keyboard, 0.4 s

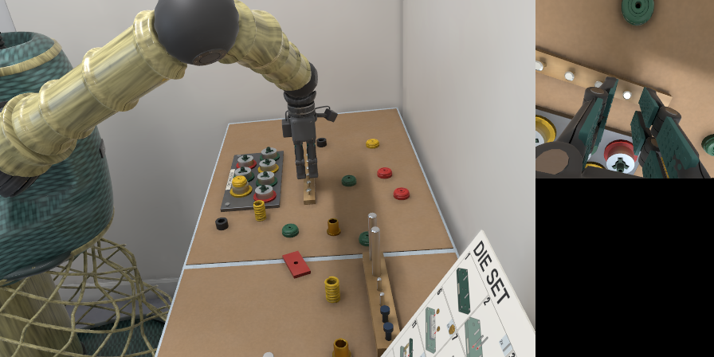R 19 609 1115, -1 100 0, -1 0 -100, 28. Base. Camera 676, -6 49 87, 99 13 0

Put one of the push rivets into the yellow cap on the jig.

> d17 f8 s1 q1
